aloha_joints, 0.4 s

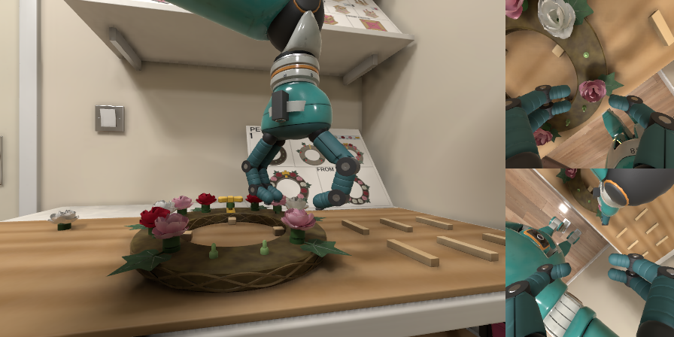R joints 158 74 -75 115 142 -106 129, 300 -143 1169, -1 1 -100, 70 -71 -1, 49, tips 0 -33 130, 12 32 131, -12 32 131. L joints 143 27 -95 91 -62 74 -52, 413 -106 932, 0 0 -100, -75 -66 0, 49, tips 0 34 130, 12 -33 131, -12 -33 131. Torso joints 383. Base. Head -9 0. Camera 184 -15 979, 99 -16 0, -16 -99 0
[2.498, 0.477, -1.659, 1.590, -1.082, 1.296, -0.899, 0.39, 0.000, 0.034, 0.130, 0.012, -0.033, 0.131, -0.012, -0.033, 0.131, 2.764, 1.299, -1.303, 2.000, 2.475, -1.850, 2.257, 0.38, 0.000, -0.033, 0.130, 0.012, 0.032, 0.131, -0.012, 0.032, 0.131, 0.383, 0.000, 0.000, 0.000, -0.164, -0.001]

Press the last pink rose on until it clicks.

[2.477, 0.527, -1.662, 1.572, -1.089, 1.322, -0.964, 0.39, 0.000, 0.034, 0.130, 0.012, -0.033, 0.131, -0.012, -0.033, 0.131, 2.764, 1.299, -1.303, 2.000, 2.475, -1.850, 2.257, 0.39, 0.000, -0.034, 0.130, 0.012, 0.032, 0.131, -0.012, 0.033, 0.132, 0.383, 0.000, 0.000, 0.000, -0.163, -0.001]
